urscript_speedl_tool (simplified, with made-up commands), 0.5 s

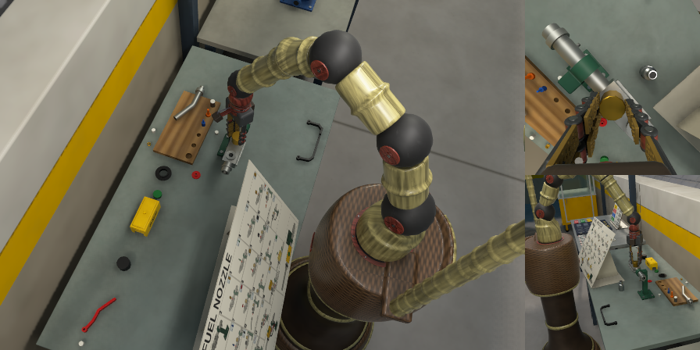R 41 1335 830, 0 100 0, 56 0 -83, 37. Base. Camera 1556, 8 89 45, 100 -9 0

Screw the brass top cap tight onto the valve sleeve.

speedl(in_tool([0.001, 0.000, 0.000, 0.01, 0.01, 2.03]), a=5)
rq_move(202)
set_base([0.000, 0.000, 0.000])
